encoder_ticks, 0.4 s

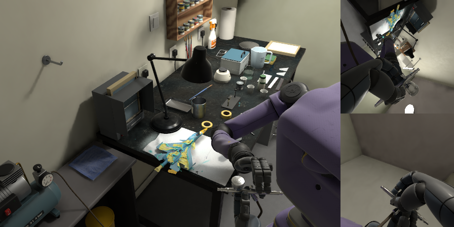R joints 69 20 -53 111 -4 -9 66, 540 71 352, 43 89 -17, 10 14 98, 4, tips 17 32 105, 26 51 106, 7 51 107. L joints 84 23 -62 62 -4 84 -81, 581 58 344, -23 -46 86, 45 73 51, 14, tips 17 -24 106, 26 -53 107, 7 -53 107. Torso joints 204. Camera 905 391 891, -32 -75 -58, -91 40 -2
2838,2280,1447,3310,2003,1941,2798,4,17,32,105,26,51,106,7,51,107,2999,2307,1345,2753,1999,3004,1126,14,17,-24,106,26,-53,107,7,-53,107,204

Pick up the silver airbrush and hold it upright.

2838,2280,1447,3311,2003,1941,2798,0,23,68,83,26,25,91,7,36,100,3000,2306,1345,2754,1998,3003,1127,13,17,-25,106,26,-55,107,7,-55,107,204
